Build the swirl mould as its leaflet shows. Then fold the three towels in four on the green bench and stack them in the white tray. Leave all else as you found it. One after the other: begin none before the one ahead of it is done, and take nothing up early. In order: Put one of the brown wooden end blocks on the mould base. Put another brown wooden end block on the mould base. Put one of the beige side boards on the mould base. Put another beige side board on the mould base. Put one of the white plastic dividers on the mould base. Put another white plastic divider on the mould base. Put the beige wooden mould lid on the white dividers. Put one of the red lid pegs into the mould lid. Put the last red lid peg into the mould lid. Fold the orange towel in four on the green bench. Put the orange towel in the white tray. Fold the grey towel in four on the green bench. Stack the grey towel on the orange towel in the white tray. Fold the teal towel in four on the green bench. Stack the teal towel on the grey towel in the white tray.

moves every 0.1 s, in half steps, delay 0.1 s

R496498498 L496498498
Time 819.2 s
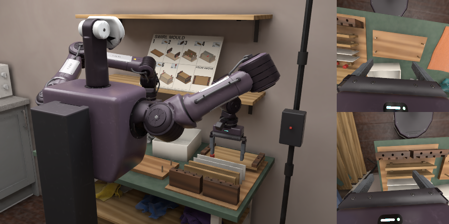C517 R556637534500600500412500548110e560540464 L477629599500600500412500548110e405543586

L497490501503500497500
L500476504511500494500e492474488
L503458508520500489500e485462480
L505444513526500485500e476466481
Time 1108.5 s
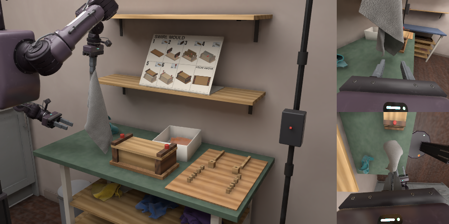C517 R404571642487599505461500408003e436495565 L369645642592531477475500403044e258562643

R500498496
hold
hold
hold
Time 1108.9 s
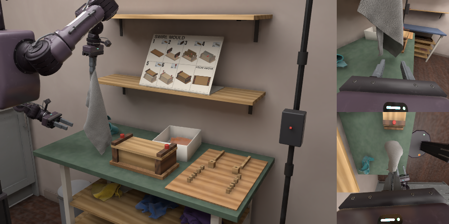C517 R404571642487599505460500408003e437495565 L369645642592531477475500403044e258562643

hold
hold
hold
hold
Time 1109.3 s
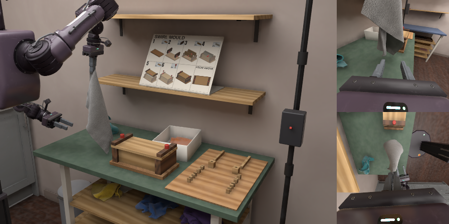C517 R404571642487599505460500408003e437495565 L369645642592531477475500403044e258562643

hold
hold
hold
hold
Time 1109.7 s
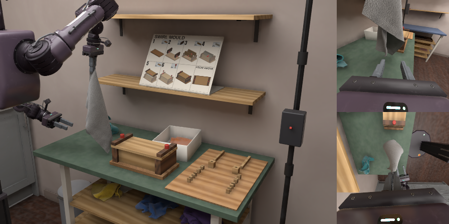C517 R404571642487599505460500408003e437495565 L369645642592531477475500403044e258562643

hold
hold
hold
hold
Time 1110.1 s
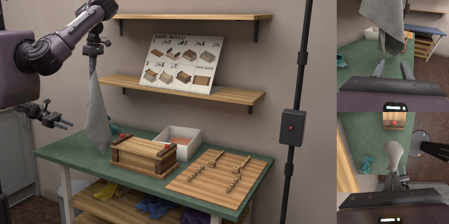C517 R404571642487599505460500408003e437495565 L369645642592531477475500403044e258562643

hold
hold
hold
hold
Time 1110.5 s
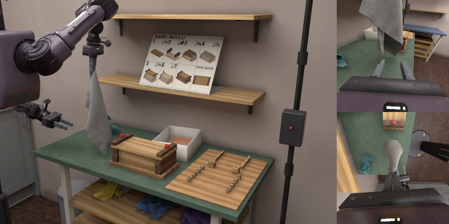C517 R404571642487599505460500408003e437495565 L369645642592531477475500403044e258562643

hold
hold
hold
hold
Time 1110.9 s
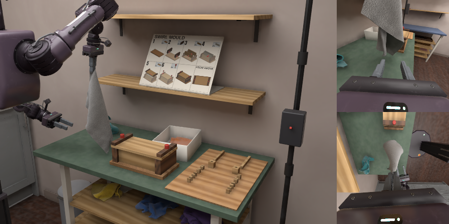C517 R404571642487599505460500408003e437495565 L369645642592531477475500403044e258562643

hold
hold
hold
hold
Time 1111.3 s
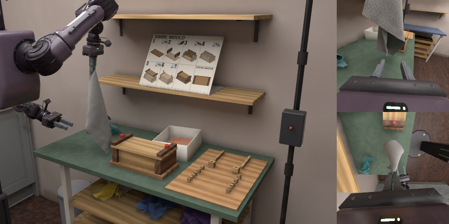C517 R404571642487599505460500408003e437495565 L369645642592531477475500403044e258562643

hold
hold
hold
hold
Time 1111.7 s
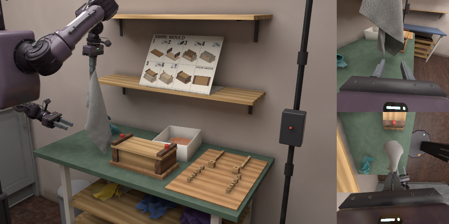C517 R404571642487599505460500408003e437495565 L369645642592531477475500403044e258562643

hold
hold
L510500507501504498500
L519502517501506498500
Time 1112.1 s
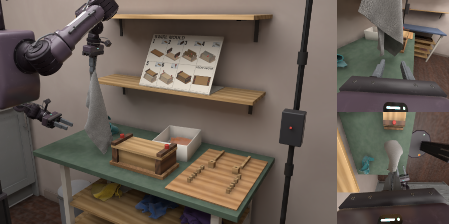C517 R404571642487599505460500408003e437495565 L369645642592531477475500403044e258562643

L529504524499508497500
L535508529499510497500
L540510528499512497500
L544510524499512497500
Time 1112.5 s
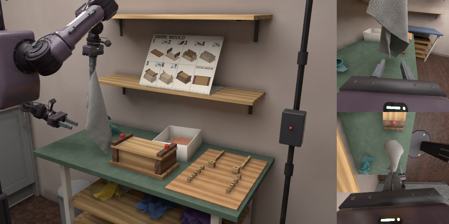C517 R404571642487599505460500408003e437495565 L375646647591529471469500405044e266565645

L547512512500514496500
L548514501500514496500
L548512490501508498500
L546512481
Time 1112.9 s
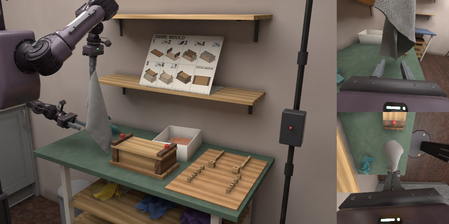C517 R404571642487599505460500408003e437495565 L385650651588525461459500409044e279571646

L540510478
L533508480
L524506484
L517504490
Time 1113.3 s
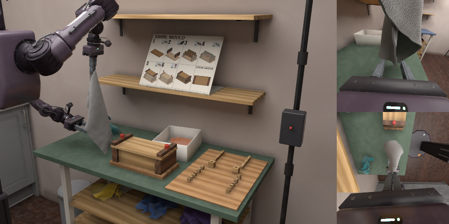C517 R404571642487599505460500408003e437495565 L394652647588525460458500409044e286575645

L510500493
hold
hold
hold
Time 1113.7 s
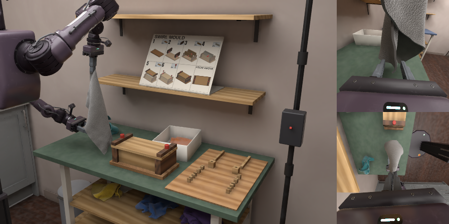C517 R404571642487599505460500408003e437495565 L397653646588526460458500409044e288576645

hold
hold
hold
hold
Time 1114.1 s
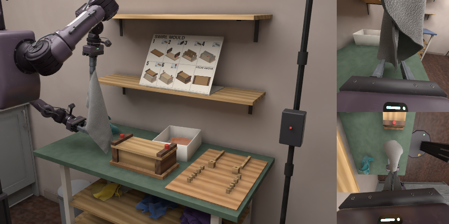C517 R404571642487599505460500408003e437495565 L396653646588526460458500409044e288576645

hold
hold
hold
hold
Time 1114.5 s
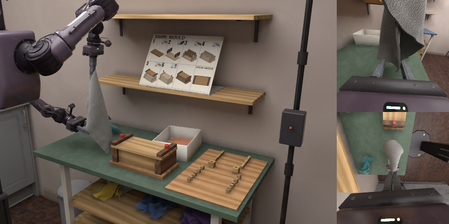C517 R404571642487599505460500408003e437495565 L397653646588526460458500409044e288576645

hold
hold
L499498497500500500460
L499498497500500500460
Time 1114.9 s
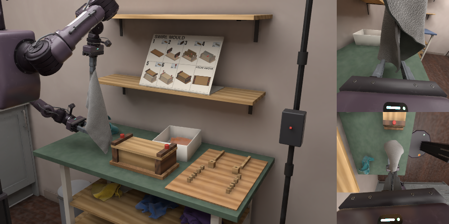C517 R404571642487599505460500408003e437495565 L396653646588526460458500409044e288576645

L499498497500500500460
hold
L499498497500500500469
hold
